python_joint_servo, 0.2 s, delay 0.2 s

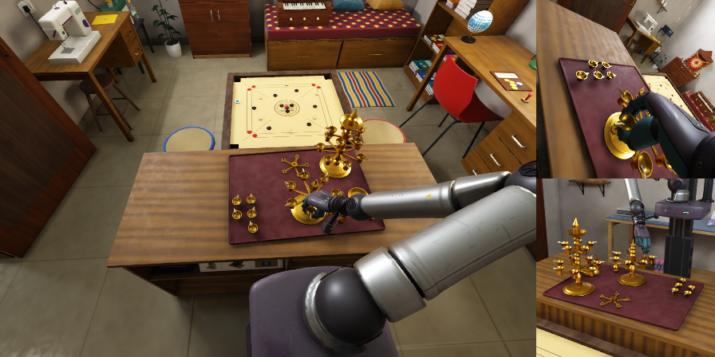R joints 71 63 42 128 145 7 128, 396 -51 929, 5 4 -100, 79 61 7, 12, tips 15 35 123, 23 63 125, 6 62 124, -10 42 56, -22 42 51. Torso joints 835. Base. Head -6 54. Camera 14 145 1711, 58 -6 -81, -10 -100 0
arm.servo_j([1.243, 1.106, 0.736, 2.232, 2.522, 0.124, 2.229])
arm.gripper.move(0.012)
arm.move_thumb(0.015, 0.035, 0.123)
arm.move_index(0.023, 0.063, 0.125)
arm.move_middle(0.006, 0.062, 0.124)
arm.move_ring(-0.010, 0.042, 0.056)
arm.move_little(-0.022, 0.042, 0.051)
torso.move(0.835)
base.move(0.000, 0.000, 0.000)
head.move(-0.099, 0.951)

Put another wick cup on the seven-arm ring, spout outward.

arm.servo_j([1.247, 1.125, 0.737, 2.221, 2.507, 0.110, 2.218])
arm.gripper.move(0.000)
arm.move_thumb(0.016, 0.042, 0.121)
arm.move_index(0.023, 0.058, 0.124)
arm.move_middle(0.006, 0.059, 0.123)
arm.move_little(-0.021, 0.041, 0.051)
head.move(-0.099, 0.950)
